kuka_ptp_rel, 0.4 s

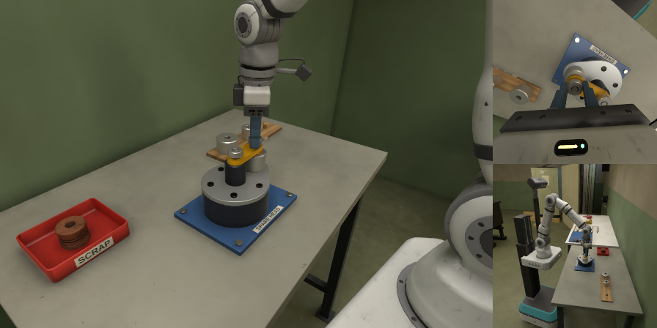R joints 0 13 119 -1 47 133, 487 0 151, 1 -1 -100, -73 68 -1, 29. Torso joints 462. Base. Camera 73 395 432, 64 -57 -52, -66 -75 2

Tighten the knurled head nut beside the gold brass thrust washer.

PTP_REL {A1 0.01, A2 0.10, A3 -0.02, A4 0.01, A5 -0.06, A6 -0.01}
GRIP(60.0)
